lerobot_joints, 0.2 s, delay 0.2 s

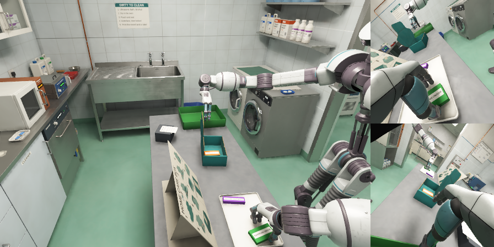R joints 70 37 -51 54 105 -88 -84, 782 -299 146, -1 15 -99, -5 99 15, 119, tips 22 -14 152, 30 129 154, 6 130 155. L joints 33 75 -44 92 112 -54 -70, 537 487 32, 0 -2 -100, -40 91 -2, 67, tips 21 -14 153, 30 -102 155, 6 -101 154. Torso joints 563. Base. Camera 823 1061 843, 7 -87 -50, -100 -9 1
{"right_j1.pos": 70.0, "right_j2.pos": 37.2, "right_j3.pos": -51.1, "right_j4.pos": 53.9, "right_j5.pos": 105.3, "right_j6.pos": -88.2, "right_j7.pos": -84.0, "right_grip.pos": 100, "right_thumb_x.pos": 21.7, "right_thumb_y.pos": -13.7, "right_thumb_z.pos": 151.9, "right_index_x.pos": 30.3, "right_index_y.pos": 129.3, "right_index_z.pos": 153.7, "right_middle_x.pos": 5.6, "right_middle_y.pos": 130.1, "right_middle_z.pos": 154.7, "left_j1.pos": 32.7, "left_j2.pos": 75.1, "left_j3.pos": -43.6, "left_j4.pos": 92.5, "left_j5.pos": 112.4, "left_j6.pos": -54.1, "left_j7.pos": -70.3, "left_grip.pos": 56, "left_thumb_x.pos": 21.0, "left_thumb_y.pos": -14.1, "left_thumb_z.pos": 153.3, "left_index_x.pos": 29.5, "left_index_y.pos": -101.8, "left_index_z.pos": 154.9, "left_middle_x.pos": 5.7, "left_middle_y.pos": -101.5, "left_middle_z.pos": 154.3, "t1.pos": 562.6, "forward.pos": 0.0, "left.pos": 0.0, "turn_left.pos": 0.0}

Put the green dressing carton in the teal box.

{"right_j1.pos": 70.0, "right_j2.pos": 37.1, "right_j3.pos": -51.1, "right_j4.pos": 53.9, "right_j5.pos": 105.3, "right_j6.pos": -88.2, "right_j7.pos": -84.1, "right_grip.pos": 100, "right_thumb_x.pos": 21.8, "right_thumb_y.pos": -13.9, "right_thumb_z.pos": 152.2, "right_index_x.pos": 30.2, "right_index_y.pos": 129.4, "right_index_z.pos": 153.9, "right_middle_x.pos": 5.7, "right_middle_y.pos": 130.3, "right_middle_z.pos": 154.6, "left_j1.pos": 32.7, "left_j2.pos": 74.9, "left_j3.pos": -43.7, "left_j4.pos": 92.6, "left_j5.pos": 112.0, "left_j6.pos": -53.7, "left_j7.pos": -69.6, "left_grip.pos": 57, "left_thumb_x.pos": 21.1, "left_thumb_y.pos": -14.8, "left_thumb_z.pos": 153.3, "left_index_x.pos": 29.5, "left_index_y.pos": -101.3, "left_index_z.pos": 154.9, "left_middle_x.pos": 5.7, "left_middle_y.pos": -101.7, "left_middle_z.pos": 154.3, "t1.pos": 562.6, "forward.pos": 0.0, "left.pos": -0.2, "turn_left.pos": 0.0}
